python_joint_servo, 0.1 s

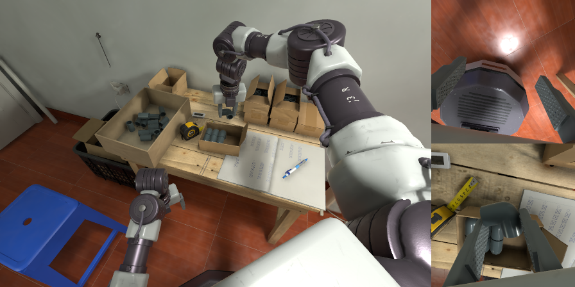R joints 96 33 -111 60 -71 7 138, 639 -343 693, 12 -5 -99, -33 -94 1, 44. L joints 16 -8 -31 89 6 -107 27, 445 -5 517, 0 0 -100, 0 -100 0, 104. Torso joints 517. Camera 124 -36 1224, 58 -29 -76, -45 -90 0
right.servo_j([1.672, 0.582, -1.944, 1.050, -1.243, 0.123, 2.402])
right.gripper.move(0.044)
left.servo_j([0.274, -0.134, -0.543, 1.562, 0.098, -1.864, 0.463])
left.gripper.move(0.104)
torso.move(0.517)

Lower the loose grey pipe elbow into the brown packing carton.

right.servo_j([1.688, 0.616, -1.961, 1.132, -1.227, 0.130, 2.280])
right.gripper.move(0.037)
